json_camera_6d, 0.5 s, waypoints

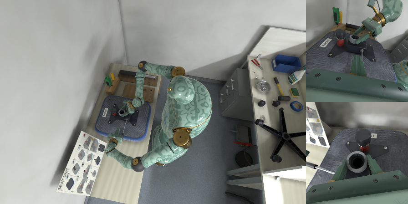R -273 91 1497, -75 47 47, -26 -86 44, 57. L -284 225 1395, 14 -63 76, 98 17 -4, 0. Base. Camera 1517, 4 -47 -88
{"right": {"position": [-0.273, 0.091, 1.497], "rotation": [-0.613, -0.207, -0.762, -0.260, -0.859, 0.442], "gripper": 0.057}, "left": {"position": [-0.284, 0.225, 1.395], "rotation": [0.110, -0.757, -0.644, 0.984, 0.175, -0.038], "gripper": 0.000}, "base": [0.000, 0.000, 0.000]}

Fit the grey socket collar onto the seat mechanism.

{"right": {"position": [-0.272, 0.094, 1.502], "rotation": [-0.621, -0.211, -0.755, -0.250, -0.859, 0.446], "gripper": 0.070}, "left": {"position": [-0.284, 0.224, 1.395], "rotation": [0.109, -0.757, -0.644, 0.984, 0.175, -0.038], "gripper": 0.000}, "base": [0.000, 0.000, 0.000]}
